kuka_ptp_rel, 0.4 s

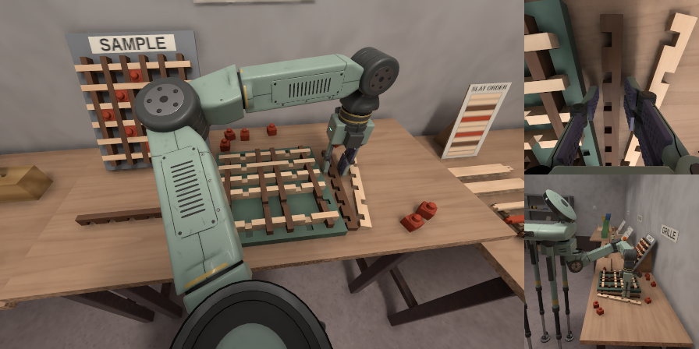R joints -23 111 79 107 67 94 -80, 599 -257 30, -1 1 -100, -12 -99 -1, 34. Torso joints 506. Base. Head -7 47. Camera 235 -10 415, 68 -8 -73, -12 -99 0

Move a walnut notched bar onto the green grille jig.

PTP_REL {A1 -0.03, A2 -0.37, A3 0.57, A4 0.46, A5 0.50, A6 -0.55, A7 -0.16}
